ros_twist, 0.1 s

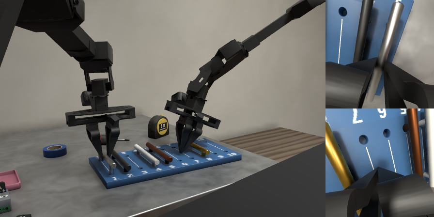R 408 -69 27, 8 42 -90, 23 88 42, 0. L 461 119 45, -2 0 -100, 24 97 0, 11. Camera -165 442 277, 77 -61 -19, -63 -78 -3

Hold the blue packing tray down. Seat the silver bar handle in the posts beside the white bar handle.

right_twist: {linear: {x: 0.000, y: 0.000, z: 0.000}, angular: {x: 0.00, y: 0.00, z: 0.00}}
right_gripper: {position: 0.000}
left_twist: {linear: {x: -0.001, y: -0.004, z: 0.034}, angular: {x: 0.00, y: 0.00, z: 0.00}}
left_gripper: {position: 0.007}
